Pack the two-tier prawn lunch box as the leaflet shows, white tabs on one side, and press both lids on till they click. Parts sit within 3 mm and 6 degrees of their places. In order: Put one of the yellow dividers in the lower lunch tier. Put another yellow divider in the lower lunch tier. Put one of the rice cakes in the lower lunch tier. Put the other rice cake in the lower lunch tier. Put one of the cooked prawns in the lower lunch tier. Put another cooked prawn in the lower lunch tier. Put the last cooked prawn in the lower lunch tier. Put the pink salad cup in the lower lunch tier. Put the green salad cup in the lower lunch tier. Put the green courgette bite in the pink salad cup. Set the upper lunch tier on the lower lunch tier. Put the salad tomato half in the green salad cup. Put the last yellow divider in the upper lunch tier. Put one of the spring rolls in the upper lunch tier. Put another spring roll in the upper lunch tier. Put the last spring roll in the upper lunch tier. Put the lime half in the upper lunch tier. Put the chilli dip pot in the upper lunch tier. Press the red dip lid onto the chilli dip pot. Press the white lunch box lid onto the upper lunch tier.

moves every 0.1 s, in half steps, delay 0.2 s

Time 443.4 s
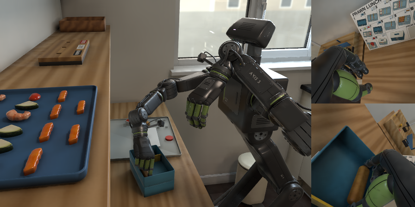C523 R492670462488599488541494409062t515493624i515597626m506544569r490541562l479540556e517617557 L533594428500600500581500558018t515470625i521437625m505437625r488437622l473434609e598586393

Ri500499500
hold
Ri500499500
hold
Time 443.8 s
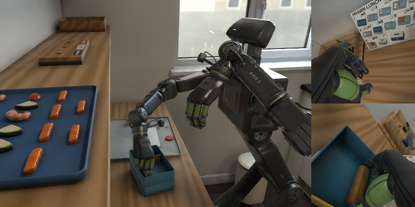C523 R492670462488598488541494409065t515491624i515599626m506544569r490541562l479540556e517617557 L533594428500600500581500558018t515470625i521437625m505437625r488437622l473434609e598586393

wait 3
Rt500501501
hold
Rt500502501
hold
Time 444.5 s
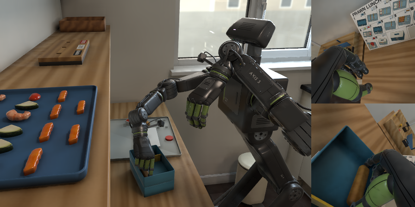C523 R492670462488599488541494409066t515491624i515599626m506544569r490541562l479540556e517617557 L533594428500600500581500558018t515470625i521437625m505437625r488437622l473434609e598586393

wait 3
Ri500499500
Ri500498500
hold
hold
Rt501502500i500497501
Ri500495501
Ri500493501
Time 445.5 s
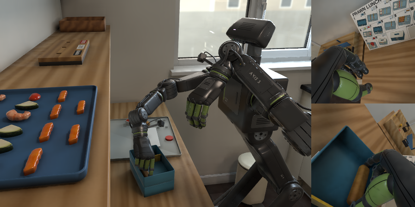C523 R492670462488598488541494409064t515492624i515598625m506544569r490541562l479540556e517617557 L533594428500600500581500558018t515470625i521437625m505437625r488437622l473434609e598586393

Ri500492502
Rt500502501i501492502
Ri501491501
Ri500491501
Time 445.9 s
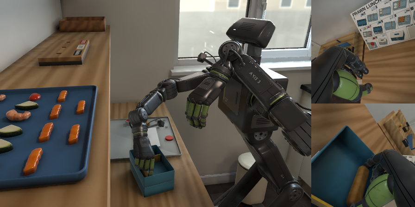C523 R492670462488598488541494409064t516491624i515595627m506544569r490541562l479540556e517617557 L533594428500600500581500558018t515470625i521437625m505437625r488437622l473434609e598586393

Rt499505501i500492501
Rt499506502
Ri500492501
Rt499507502
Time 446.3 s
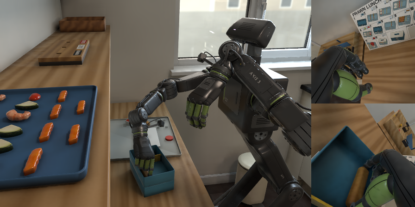C523 R492670462488598488541494409064t516489623i516591627m506544569r490541562l479540556e517617557 L533594428500600500581500558018t515470625i521437625m505437625r488437622l473434609e598586393

Rt500507502
Rt500508502
hold
hold
